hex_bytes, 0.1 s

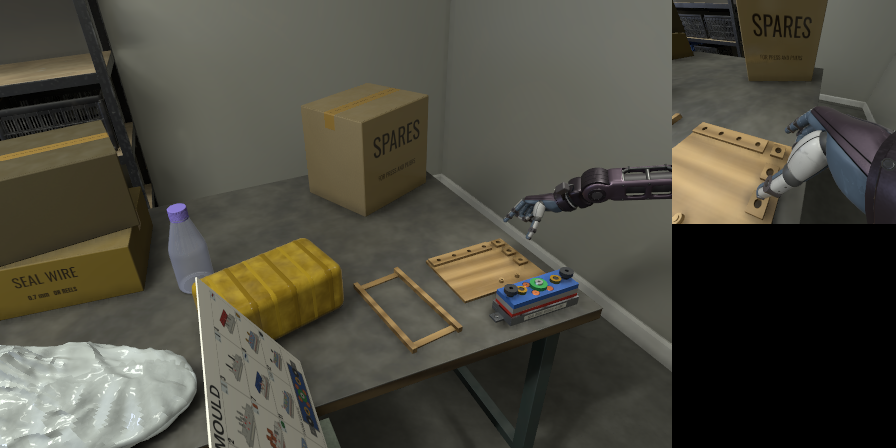R 412 658 1019, -57 80 -20, -32 0 95, 53, tips 12 -5 105, 13 84 105, 5 37 62, -8 34 56, -18 33 50. Base. Camera 741, -4 52 85, 100 7 0

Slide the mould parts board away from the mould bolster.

8058018038008008005818008008008008008008008008008008008008008008007F77E3812
